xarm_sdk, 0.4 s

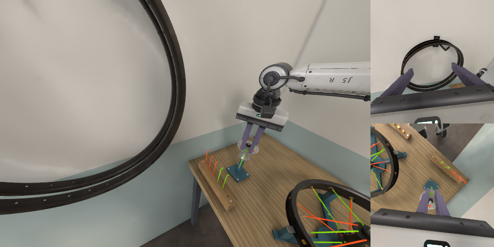R 503 -213 1052, 0 0 -100, 54 84 0, 18. L 73 289 1564, 93 14 -34, 23 -94 26, 128. Base. Head 3 34. Camera 158 4 1391, 82 4 -57, 5 -100 0
right.set_servo_cartesian([502.8, -212.8, 1052.2, 179.9, -0.1, 147.3])
right.set_gripper_position(120)
left.set_servo_cartesian([73.5, 289.4, 1563.7, 142.9, -64.6, 48.3])
left.set_gripper_position(850)
base.move(0.0, 0.0, 0.0)
head.move(2.8, 34.4)

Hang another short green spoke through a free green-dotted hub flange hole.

right.set_servo_cartesian([479.2, -185.9, 1058.4, 180.2, 0.1, 140.8])
base.move(-0.1, 0.0, 0.0)
